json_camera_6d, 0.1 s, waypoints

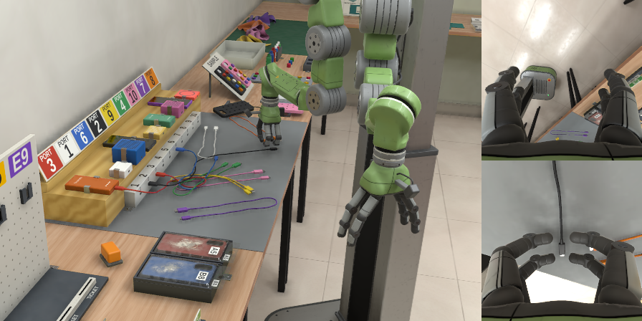R 98 -58 2276, -2 91 40, -26 -40 88, 22, tips 18 -19 130, 18 19 130, -18 18 130, -18 -18 130. L 277 138 1278, -3 91 41, -93 13 -36, 126, tips 18 74 147, 18 -74 147, -18 -74 147, -18 74 147. Base. Camera 893, 3 -91 -41
{"right": {"position": [0.098, -0.058, 2.276], "rotation": [-0.966, 0.082, -0.243, -0.256, -0.397, 0.881], "gripper": 0.022, "thumb": [0.018, -0.019, 0.130], "index": [0.018, 0.019, 0.130], "middle": [-0.018, 0.018, 0.130], "ring": [-0.018, -0.018, 0.130]}, "left": {"position": [0.277, 0.138, 1.278], "rotation": [0.378, 0.386, -0.841, -0.925, 0.131, -0.355], "gripper": 0.126, "thumb": [0.018, 0.074, 0.147], "index": [0.018, -0.074, 0.147], "middle": [-0.018, -0.074, 0.147], "ring": [-0.018, 0.074, 0.147]}, "base": [0.000, 0.000, 0.000]}

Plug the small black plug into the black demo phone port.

{"right": {"position": [0.098, -0.039, 2.284], "rotation": [-0.965, 0.086, -0.247, -0.260, -0.402, 0.878], "gripper": 0.022, "thumb": [0.018, -0.018, 0.129], "index": [0.018, 0.019, 0.131], "middle": [-0.018, 0.019, 0.130], "ring": [-0.018, -0.019, 0.130]}, "left": {"position": [0.277, 0.138, 1.278], "rotation": [0.377, 0.385, -0.843, -0.926, 0.133, -0.353], "gripper": 0.126, "thumb": [0.018, 0.074, 0.147], "index": [0.018, -0.074, 0.147], "middle": [-0.018, -0.074, 0.147], "ring": [-0.018, 0.074, 0.147]}, "base": [0.000, 0.000, 0.000]}
